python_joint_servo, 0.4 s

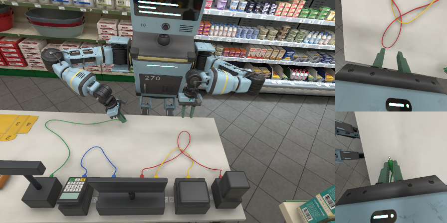R joints 123 70 -117 137 92 -54 -31, 329 -208 911, -2 41 -91, 100 5 0, 11. L joints 119 41 -85 131 89 -94 92, 385 140 1022, 18 0 -98, 3 -100 0, 34. Torso joints 438. Base. Camera 1048 -44 1665, -73 9 -68, 3 100 9
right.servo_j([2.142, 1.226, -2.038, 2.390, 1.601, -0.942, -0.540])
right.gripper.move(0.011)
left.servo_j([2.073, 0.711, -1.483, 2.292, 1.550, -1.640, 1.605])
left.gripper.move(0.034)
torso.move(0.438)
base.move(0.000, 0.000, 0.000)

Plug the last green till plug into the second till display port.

right.servo_j([2.172, 1.118, -2.004, 2.269, 1.464, -0.889, -0.001])
right.gripper.move(0.000)
left.servo_j([2.072, 0.711, -1.484, 2.292, 1.549, -1.639, 1.604])
